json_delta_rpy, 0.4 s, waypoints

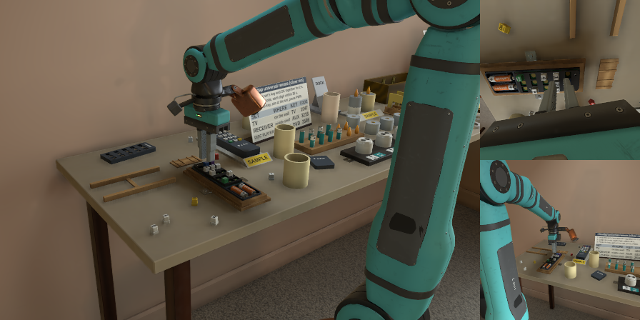R 506 221 63, 0 -1 -100, 87 49 0, 15. Camera -440 479 470, 86 -31 -39, -33 -94 3

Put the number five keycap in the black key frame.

{"arm": {"position": {"x": -89.0, "y": 70.1, "z": 3.0}, "rotation": {"roll": 0.4, "pitch": 0.1, "yaw": 35.6}, "grip": 0.21}}
